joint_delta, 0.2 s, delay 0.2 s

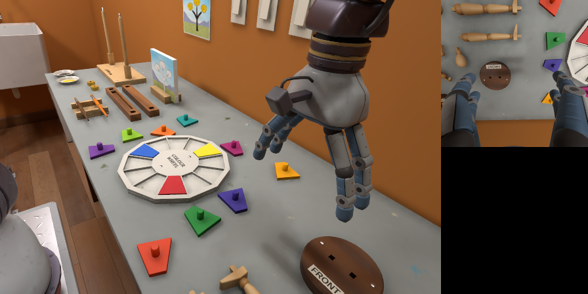R joints 24 9 111 0 61 -114, 726 -186 980, 0 0 -100, 0 100 0, 126, tips 18 -74 147, 18 74 147, -18 74 147, -18 -74 147. Torso joints 285. Camera 452 -352 1201, 51 68 -53, 82 -58 4

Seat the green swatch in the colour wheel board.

R503494504500502497500 T458
